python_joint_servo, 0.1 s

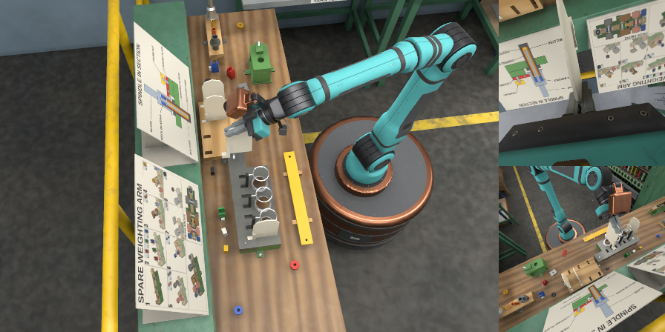R joints 6 -14 102 -24 40 30, 676 -123 1160, 75 -34 -57, 42 91 -1, 3. Camera 975 459 2227, -24 -38 -89, -85 53 0
arm.servo_j([0.103, -0.241, 1.783, -0.425, 0.701, 0.518])
arm.gripper.move(0.003)

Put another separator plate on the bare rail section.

arm.servo_j([-0.035, -0.232, 1.774, -0.555, 0.764, 0.693])
arm.gripper.move(0.000)
